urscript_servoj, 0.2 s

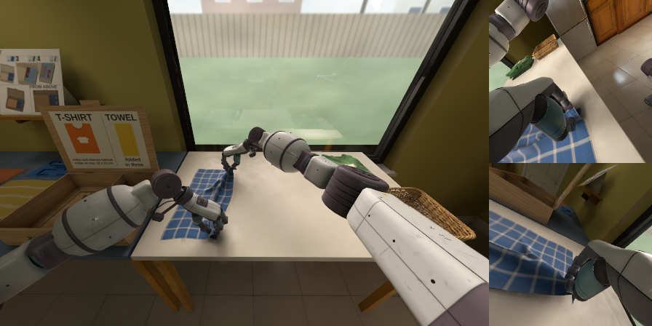R joints 102 12 -74 46 106 -54 -54, 949 82 47, 5 17 -98, 29 94 18, 0, tips 23 52 151, 30 69 154, 6 65 152. L joints 70 50 -50 114 85 -71 -39, 596 128 17, -1 0 -100, -5 100 0, 3, tips 23 -52 148, 30 -72 151, 6 -78 152. Torso joints 413. Base. Head 0 35. Camera 232 0 582, 82 0 -57, 0 -100 0
servoj([1.7767, 0.2078, -1.2887, 0.7995, 1.8503, -0.9377, -0.9446]) # right
rq_move(255) # right
set_thumb([0.023, 0.052, 0.151]) # right
set_index([0.030, 0.069, 0.154]) # right
set_middle([0.006, 0.065, 0.152]) # right
servoj([1.2230, 0.8748, -0.8758, 1.9819, 1.4887, -1.2317, -0.6778]) # left
rq_move(248) # left
set_thumb([0.023, -0.052, 0.148]) # left
set_index([0.030, -0.072, 0.151]) # left
set_middle([0.006, -0.078, 0.152]) # left
set_torso([0.413])
set_base([0.000, 0.000, 0.0000])
set_head([-0.0002, 0.6094])

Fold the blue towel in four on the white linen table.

servoj([1.7767, 0.2065, -1.2883, 0.7968, 1.8508, -0.9383, -0.9461]) # right
set_thumb([0.025, 0.071, 0.143]) # right
set_index([0.029, 0.054, 0.148]) # right
set_middle([0.007, 0.061, 0.150]) # right
servoj([1.2234, 0.8736, -0.8783, 1.9797, 1.4863, -1.2341, -0.6775]) # left
rq_move(235) # left
set_thumb([0.022, -0.045, 0.151]) # left
set_index([0.030, -0.073, 0.153]) # left
set_middle([0.006, -0.078, 0.153]) # left
set_base([0.000, 0.000, 0.0003])
